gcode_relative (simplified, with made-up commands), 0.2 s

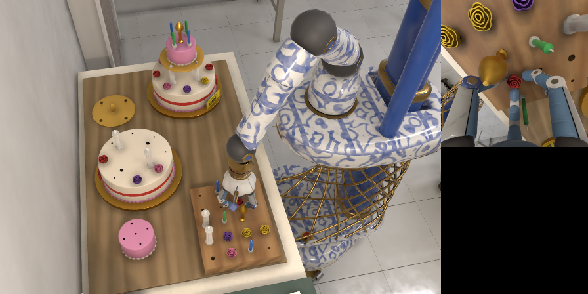R 393 225 62, 0 0 -100, 61 -80 0, 32, tips 0 -23 146, 21 12 146, -20 12 146. Base. Camera 580 899 1217, -12 -60 -79, -98 19 0

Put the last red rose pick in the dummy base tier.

G91 G1 X0.0 Y0.0 Z0.0 A0.0 B0.0 C0.0 S24.1
M100 (thumb) 0.0 1.9 0.0
M100 (index) -1.6 -0.8 0.0
M100 (middle) 1.5 -0.8 0.0
